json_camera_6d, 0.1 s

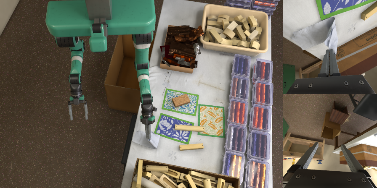R -380 146 1843, 4 96 28, 100 -5 3, 80. L 44 261 1855, 5 94 33, 87 12 -48, 1. Base. Camera 1845, 0 -48 -88
{"right": {"position": [-0.380, 0.146, 1.843], "rotation": [-0.041, -0.280, 0.959, 0.998, -0.047, 0.029], "gripper": 0.080}, "left": {"position": [0.044, 0.261, 1.855], "rotation": [0.487, -0.310, 0.817, 0.872, 0.117, -0.475], "gripper": 0.001}, "base": [0.000, 0.000, 0.000]}

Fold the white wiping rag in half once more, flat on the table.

{"right": {"position": [-0.380, 0.146, 1.843], "rotation": [-0.041, -0.279, 0.959, 0.998, -0.048, 0.029], "gripper": 0.080}, "left": {"position": [-0.008, 0.257, 1.879], "rotation": [0.609, -0.330, 0.721, 0.792, 0.198, -0.578], "gripper": 0.000}, "base": [0.000, 0.000, 0.000]}
